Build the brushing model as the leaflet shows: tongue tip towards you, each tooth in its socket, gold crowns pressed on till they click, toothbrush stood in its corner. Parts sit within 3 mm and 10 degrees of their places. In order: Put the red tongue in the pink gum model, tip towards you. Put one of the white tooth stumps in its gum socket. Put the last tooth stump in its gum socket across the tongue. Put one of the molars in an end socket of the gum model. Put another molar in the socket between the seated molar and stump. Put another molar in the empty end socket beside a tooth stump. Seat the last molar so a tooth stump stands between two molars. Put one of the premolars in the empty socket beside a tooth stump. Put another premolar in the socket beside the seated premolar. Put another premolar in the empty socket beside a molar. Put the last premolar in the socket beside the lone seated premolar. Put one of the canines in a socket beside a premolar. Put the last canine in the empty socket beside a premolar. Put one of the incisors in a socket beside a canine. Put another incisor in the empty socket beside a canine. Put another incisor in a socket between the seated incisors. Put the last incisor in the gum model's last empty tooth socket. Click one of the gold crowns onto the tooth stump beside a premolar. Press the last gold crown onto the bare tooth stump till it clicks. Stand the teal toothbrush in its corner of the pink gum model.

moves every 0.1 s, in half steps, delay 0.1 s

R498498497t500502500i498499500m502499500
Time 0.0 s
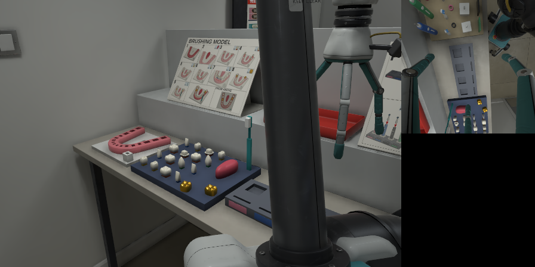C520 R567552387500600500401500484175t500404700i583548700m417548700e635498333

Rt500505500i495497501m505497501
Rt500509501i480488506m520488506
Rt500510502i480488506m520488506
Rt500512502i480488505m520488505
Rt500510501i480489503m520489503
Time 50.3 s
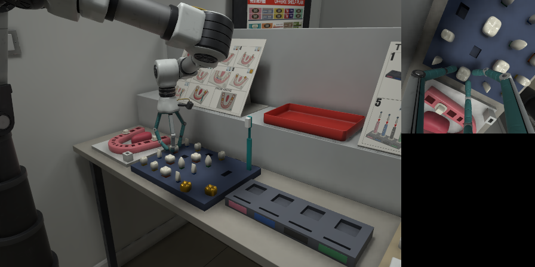C520 R469609505500600500431500428036t500462700i515509700m485509700e503506429

Rt500506500
Rt500506500i496498500m504498500
Rt500506499i496497499m505497499
Rt500507499i495497499m505497499
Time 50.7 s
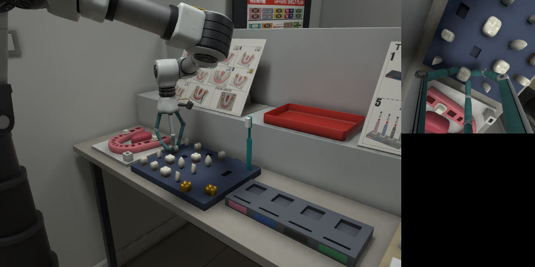C520 R469609505500600500431500428027t500469700i512507701m488507701e503506429

Rt500508498m505496498
hold
Ri496496499
Rm503496499
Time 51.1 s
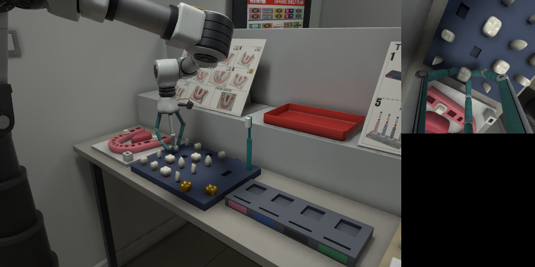C520 R469609505500600500431500428026t500470700i512508701m489508701e503506429

hold
hold
R496484498e504488499
R497466500500502500500
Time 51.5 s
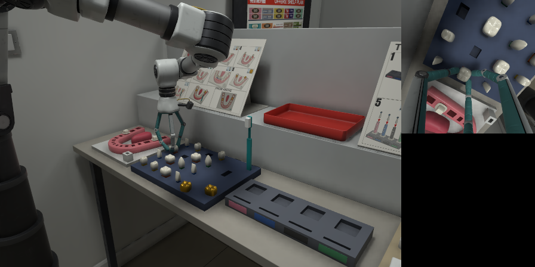C520 R469608505500600500431500428026t500470700i512508701m488508701e503506429

R494438502500514500500
R490418507500526500500
R472408533500542500500
R451410565500552500500
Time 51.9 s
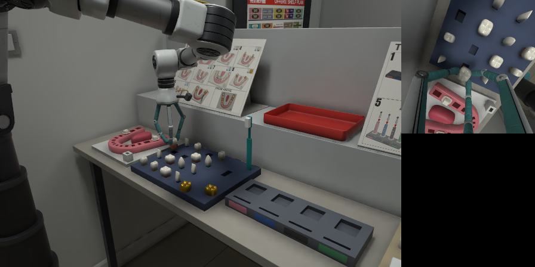C520 R468599505500600500425500434026t500470700i512508702m488508701e505502428

R424436597500558500500
R409462620500560500500
R399484630500560500500
R397490637500560500500
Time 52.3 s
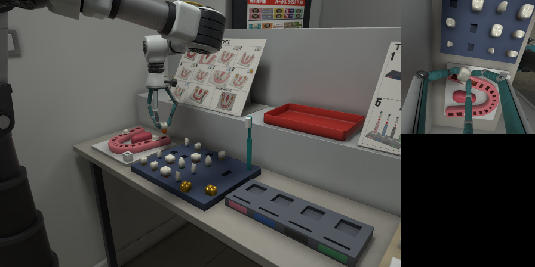C520 R456589522500600500407500462026t500470700i512508701m488508701e500502442

R394494636500562500500
R394496636502562499500
R397496634502562499500
R401498626502560499500
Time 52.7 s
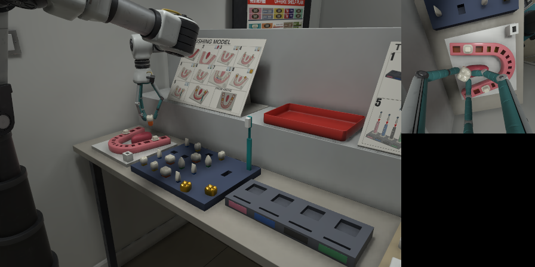C520 R439589545500600499400500497026t500470700i512508702m488508701e483506464

R412506611502560499500
R426516596503560498500
R446534569503562498500
R465546543503558498500
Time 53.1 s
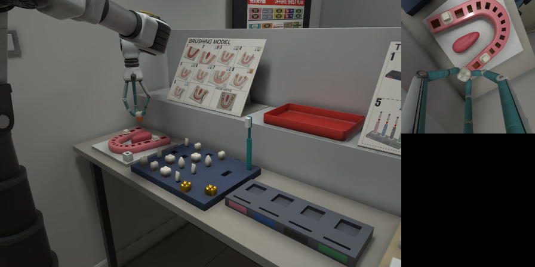C520 R425590563500600499405500532026t500470700i512508702m488508701e462506481

R481546521502542499500
R490536507
R496520501
R499510498
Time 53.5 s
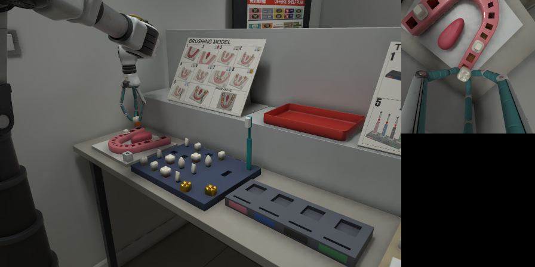C520 R422598568500600499415500552026t500470699i512508702m488508701e452508485

R499502498
hold
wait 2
R498500497
R499504496
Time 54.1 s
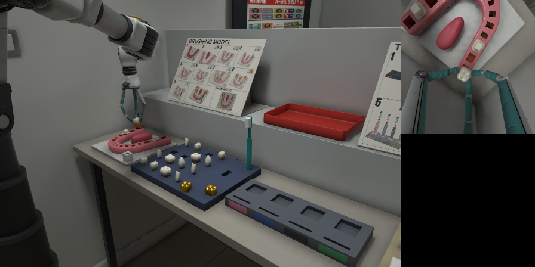C520 R422599568500600500415500552026t500470699i512508702m488508701e451509485

R499508496
R499510496
R499512498
R497512500
